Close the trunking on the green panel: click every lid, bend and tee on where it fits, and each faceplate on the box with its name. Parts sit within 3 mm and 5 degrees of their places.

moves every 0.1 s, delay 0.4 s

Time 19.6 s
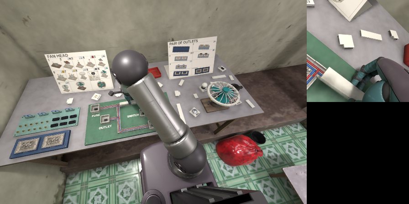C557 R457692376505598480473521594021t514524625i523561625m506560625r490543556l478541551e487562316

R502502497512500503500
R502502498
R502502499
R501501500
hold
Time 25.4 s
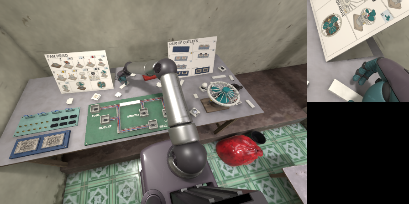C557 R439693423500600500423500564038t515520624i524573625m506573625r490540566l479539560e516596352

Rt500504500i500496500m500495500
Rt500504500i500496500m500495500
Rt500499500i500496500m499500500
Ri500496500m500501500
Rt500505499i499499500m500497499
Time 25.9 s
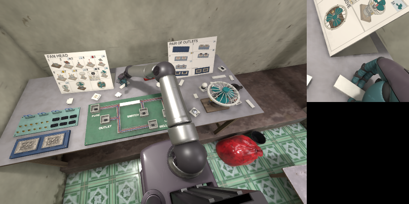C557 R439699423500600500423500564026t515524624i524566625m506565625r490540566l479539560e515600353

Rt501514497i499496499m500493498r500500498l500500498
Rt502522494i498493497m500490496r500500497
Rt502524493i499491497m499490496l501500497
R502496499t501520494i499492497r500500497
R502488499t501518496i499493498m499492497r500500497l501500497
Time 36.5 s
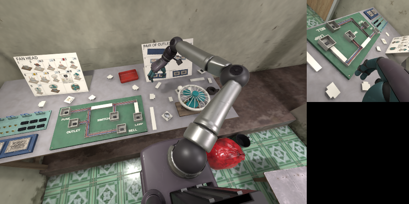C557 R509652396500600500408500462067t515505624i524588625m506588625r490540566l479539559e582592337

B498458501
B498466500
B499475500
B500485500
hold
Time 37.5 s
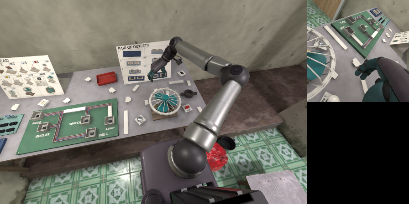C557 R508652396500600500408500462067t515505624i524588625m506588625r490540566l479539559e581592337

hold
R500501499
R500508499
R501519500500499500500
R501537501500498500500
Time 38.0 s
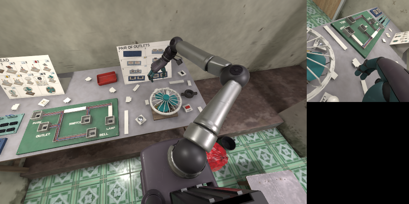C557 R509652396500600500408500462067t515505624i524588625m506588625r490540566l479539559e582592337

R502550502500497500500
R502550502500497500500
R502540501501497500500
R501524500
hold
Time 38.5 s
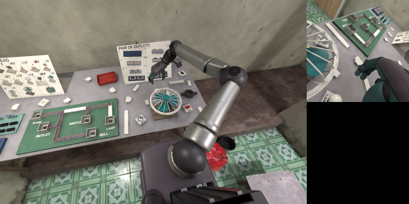C557 R509660396500600500408500461067t515505624i524588625m506588625r490540566l479539559e582594338

hold
hold
hold
hold
hold
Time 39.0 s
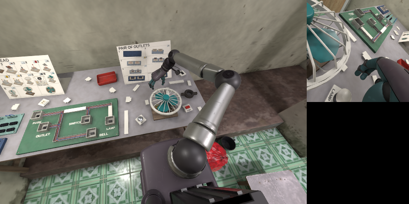C557 R509673397500600500409500458067t515505624i524588625m506588625r490540566l479539559e582601341

hold
R499499499
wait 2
R498509502t500499500i500502500m500502500
R497521505499500499500e494517507
R497539505
R498550504
R499552501500499500500
R500546500t500506500i500494500m500495500
R500535499
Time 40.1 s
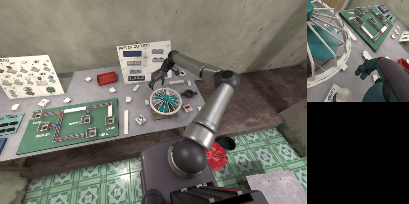C557 R509675398500600500409500458069t515505624i524589625m506589625r490540566l479539559e581603342

R500524499i500494500m500495500
R500513499t500505500i500494500m500495500
R500506499t500504500i500494500m500495500
Rt500504500m500495500
Rt500501500i500499500m500499500
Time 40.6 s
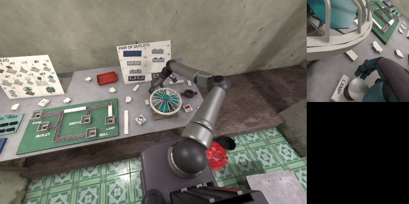C557 R508694399500600499410500457062t515508624i524585625m506586625r490540566l479539559e578614345

Rt501509500i499496500m500497500r500500499l500500499
Rt501518498i499492499m500493498r500500497l501500497
Rt502523497i499489499m500490498
Rr500500497
Rt502523496i499487499m499489498r500500497l501500497
hold
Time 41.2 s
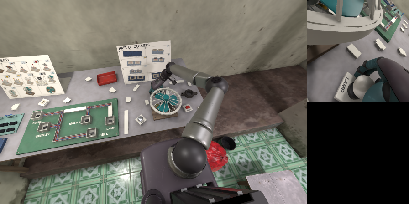C557 R508697399500600500410500457054t515512624i524581625m506581625r490540565l479539559e578616346

R500495499t501520497i499489499m499490498r500500497
R500486499t501518498i499490499m500491499r500501497l500500498
R493475494500501500500t501516498i499491499m500492499
R481464484500502501500t501515498r500501498l500501498e505478495
R466461473501503502500m500493498r500501498e506477494
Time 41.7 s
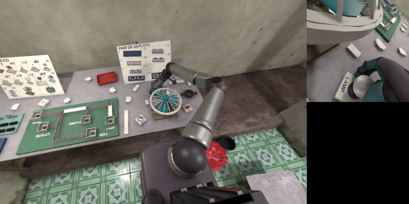C557 R508697399500600500410500457052t515513624i524580625m506581625r490540561l479539555e578616346

R452465463501504503500t501514498i500492499
R443472456501505503500m500493499r499501499l500501499
R438479452501505504500m500494499r499501499
R436484450502506504500i499493500
R435489449502506504500r500502499l500501499
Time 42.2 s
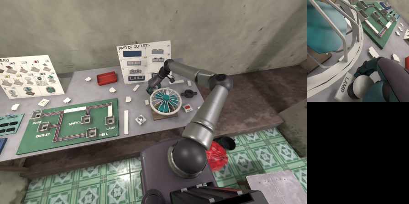C557 R502686394499600500409499459053t515512624i524580625m506581625r490541557l479540552e579610344

R435493448502506504500t501514499e478481507
R435496448502506505500
R436498448502506505500
R436498449502507505500
R435499449502506505500
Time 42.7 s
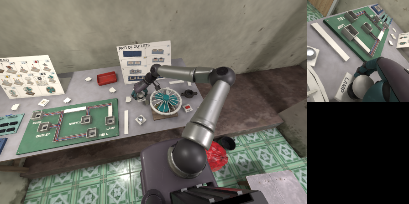C557 R476679375495600503406496466053t515512624i524580626m507581625r490543556l478541551e576600344

R435499449502506504500
R437500450502505504500
R440502452502505504500
R451507460502504503500
R467512473
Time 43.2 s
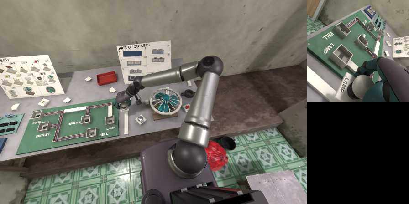C557 R449678355489599506404491475053t515512624i524580626m507581625r490543556l478542551e560589348

R483513485
R493509494
hold
R500501498500500501500
hold
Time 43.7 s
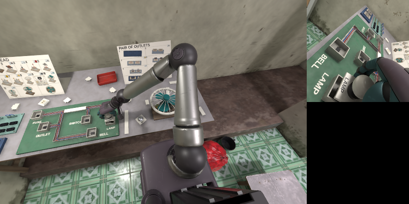C557 R429681339487599509403489480053t515512624i524580626m507581625r490543556l478542551e530575345

hold
R502502500t500516498i500492499m499493499
R503505501t501522496i499489498m499490498l500500501
R503507501500501501500t501523496i499488498
R502506500t502524496i499488498m500489498
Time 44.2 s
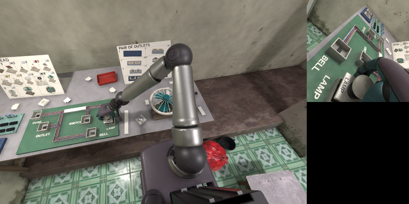C557 R428683338486599509403488480053t515512624i524580626m507581625r490543556l478542551e526575345

R502504499
R502502498500500500500
R504500497
R505500496499500498500
R504501498497500495500
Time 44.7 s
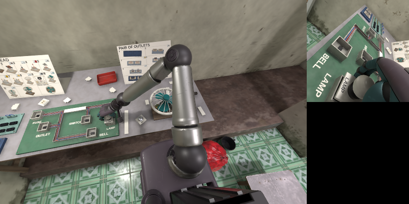C557 R428685338485598509403487481052t514513624i524580625m506581625r490543556l478542551e525576345

R501502500495500492500
R498503501493500490500
R497503502493500489500
R498502501495500492500
R499501500
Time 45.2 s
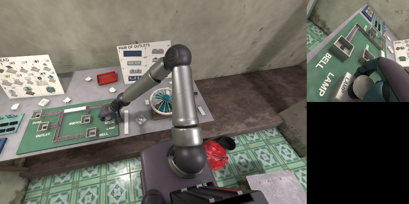C557 R429686337488599507402490481052t514513624i524580625m506581625r490543556l478542551e525576345

R500501500
hold
hold
hold
R501501500t504537490i498480496m499481495r500500501
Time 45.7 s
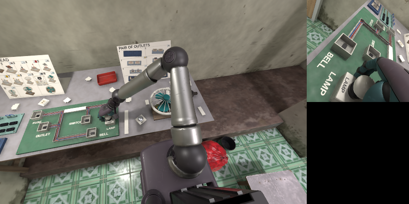C557 R428687338499600500402499482052t514513624i524580625m506581625r490543556l478542551e523579347

R501503499t507554478i497471492m499472490
R501507499t507557476i497469492m499471490
R501511499t507557475i497469492m499471490r500500499
R501515500
R501518500m499471490
R501518500
R502516500
R502509500
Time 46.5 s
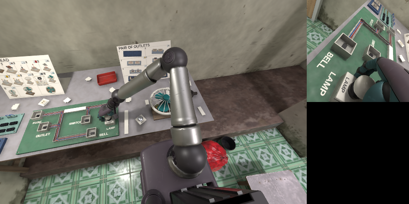C557 R428688338499600500402499482051t514513624i524579625m506580625r490543557l478542551e522580347

R502502500
R502498499
R502495499
R502494499
hold
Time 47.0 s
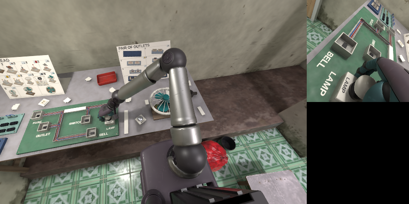C557 R427689339499600500402499482051t514512624i523578625m507578624r490543556l478542551e521581348

hold
hold
R501497499t503533493i499484497m499485496
R501499499t500499500i500499500m500499500
Rt500498500i500502500m500502500
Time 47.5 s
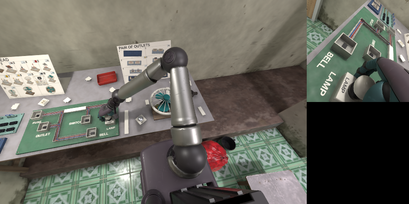C557 R428688338499600500402499482051t514513624i523578625m507579625r490543556l478542551e523580347

Rt500497499i500504500m500504500
Rt501490499i500510500m500510500r500499502l500500501
Rt501488499i500515500m500515500r500500504l501497503
R501499500t501494500i500508500m500508500r500499504l500499503
R501497500t501501501i500501500m500501500r500498506l501498505
R501489500i500496500m500496500r500498505l501499504
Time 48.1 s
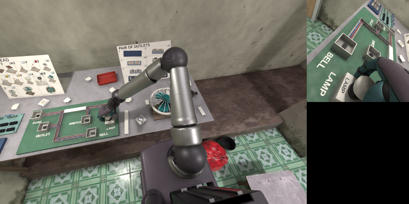C557 R428688338499600500402499482058t514509624i523582625m506582625r490543556l478542551e523579347

R501477499t500508500i500494500m500494500r500499505l501499505
R501458499t500512500i500488500m500488500
R503441499t500512500i500488500m500488500
R514431499500501500500t500512500i500488500m500488500
R529434498t500502500i500499500m500499500
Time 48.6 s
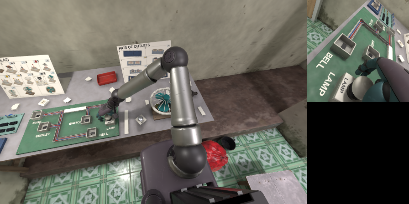C557 R428686338500600500402500482072t515503624i523590625m506590625r490540564l479539557e523579347

R549461498500502499500t500509499i500496499m500497499r500500498l500501498
R562494498t500502500i500497500m500497500r500500501l500501500
R560529498500502499500t500503500l501500500
R548549498t500505500i500497500m500497500r500499500
R532551498t500499500i501500500m500501500r500499500l500499500
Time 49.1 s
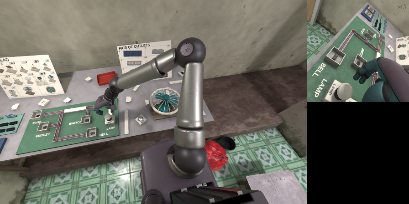C557 R433663338499600500402499483045t515517624i523577625m506577625r490541566l479539560e534567340

R520541498500501500500t500499500m500500501
R512525498t500498500i500501500r500500501
Rm500499500
R503504499500500500500
hold
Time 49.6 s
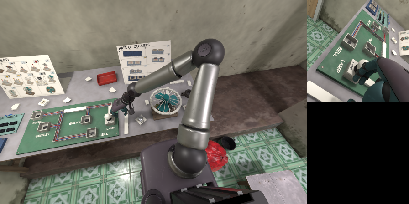C557 R452675338500600500401500485036t515522624i524573625m506574625r490540566l479539559e548567339

hold
hold
hold
R501507500
R502516500
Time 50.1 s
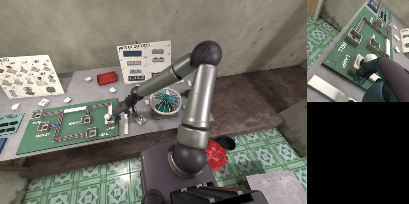C557 R455680338500600500401500485038t515520624i524573625m506573625r490540566l478539559e548570341

R502529501500501500500
R502538501
R502539500500501500500
R502535499t500504500i500496500m500495500
R502526499
R501518499t500504500i500496500m500495500
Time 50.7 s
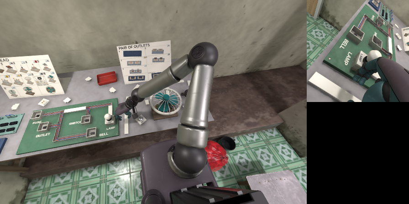C557 R455686338500600500401500486038t515520624i524573625m506573625r490540566l478539559e546572343

Rt500504500i500496500m500495500
R501504500i500496500m500495500
Rt500504500i500496500m500495500
Rt500504500i500496500m500495500
Rt500499500i500496500m500501500
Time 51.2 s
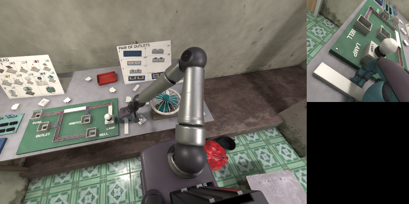C557 R455698338500600500401500487029t515524624i524569625m506568625r490540566l478539559e541580348

Ri500495500m500501500
Rt500509498i500498499m500496498r500500499
Rt501518496i499495498m500491497r500500497l501501498
Rt501525493i498492497m499489496
Rt501523493i498491497r500500497l501501497
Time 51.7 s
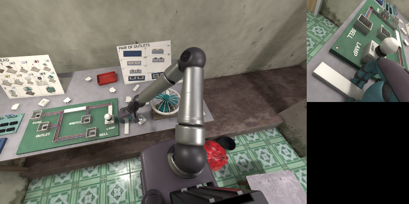C557 R455698338500600500401500486024t516525625i524564625m506564625r490540566l478539559e540580348

R500496498t501520495i499492498m499491497r500500497
R500486498t501517495i499493498m500492497r500500497l500500498
R496470497500503501500t501516496r500500497l500500498
R491451496500508501500t501514496i499493498m500492497r500500497l500500498
R483437493500513502500l500501498
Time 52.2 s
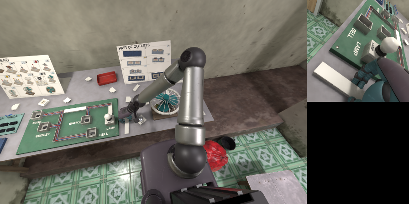C557 R455698339500600500401500487021t516527624i523564625m506563625r490540563l479540557e540580348

R476429490500517503500t500513496i500494498m500493497r500501497l500501498
R472426488500521503500l500501498
R469426487500523503500t500513497l500501498
R467427486500524503500i499495499r499501499
R465428486501525504500t501513497
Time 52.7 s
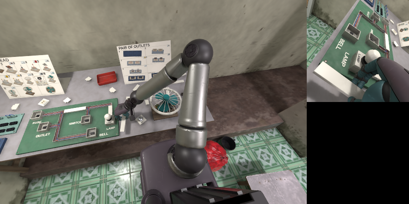C557 R451683337499600500400499496022t516527624i523564625m506563625r490540559l479540553e540569341

R465435485501524504500r499501499
R466444485501521504500e472471423
R467456486501518503500e476483439
R469466488501516503500r500502499e478491453
R469474488501515502500e477496463
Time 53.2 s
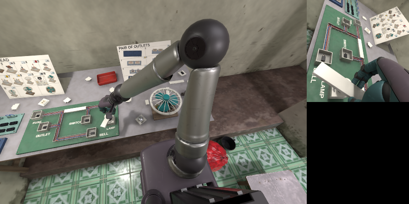C557 R438654333496600501404495528022t515526624i524564625m507563625r490541557l478542551e529543312

R467480487501514502500e475499469
R462486485502515502500e469502473
R457491483502516502500e463506474
R450499480502519503500
R443509477503522503500
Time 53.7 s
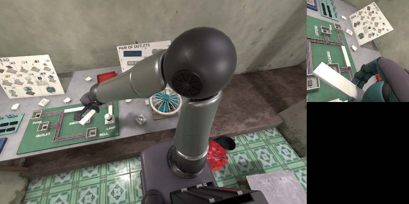C557 R425638328493600504414492551022t515526624i523564625m507563625r490543556l478542551e519535287

R440523476503524503500
R440537476504525503500
R445549477504526503500
R451558479504526503500
R456565481504525503500
